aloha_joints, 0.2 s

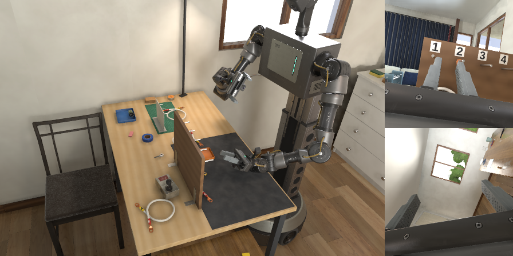R joints 28 8 -31 126 -41 -23 -65, 455 85 1246, 35 93 14, 48 -4 -88, 110. L joints 18 24 -51 78 49 23 -145, 628 230 1030, 85 -18 48, -19 -98 -4, 26. Torso joints 856. Base. Camera 1319 1087 1924, -43 -70 -57, -87 50 3
[0.314, 0.414, -0.891, 1.356, 0.852, 0.403, -2.533, 0.24, 0.488, 0.148, -0.538, 2.204, -0.709, -0.397, -1.143, 1.00, 0.856, 0.000, 0.000, 0.000]

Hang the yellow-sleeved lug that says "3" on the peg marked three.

[0.282, 0.570, -0.875, 1.436, 0.824, 0.388, -2.489, 0.24, 0.487, 0.148, -0.538, 2.204, -0.709, -0.397, -1.143, 1.00, 0.856, 0.000, 0.000, 0.000]
